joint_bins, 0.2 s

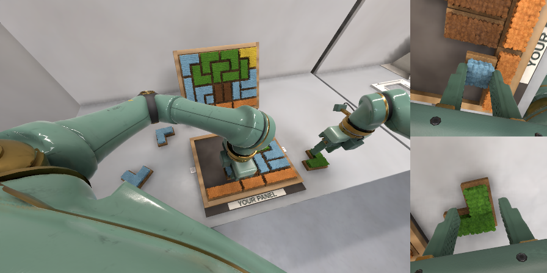R joints 92 39 -94 81 -124 97 -22, 567 -249 45, 0 0 -100, 57 -82 0, 50. L joints 73 17 -78 122 120 -135 98, 339 27 69, 0 0 -100, -77 -63 0, 29. Torso joints 288. Base. Head 26 54. Camera 152 31 485, 52 25 -81, 43 -90 0

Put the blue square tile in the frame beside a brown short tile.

126 126 128 126 128 126 129 116 122 128 127 126 121 129 124 0 128 128 128 128 128 128
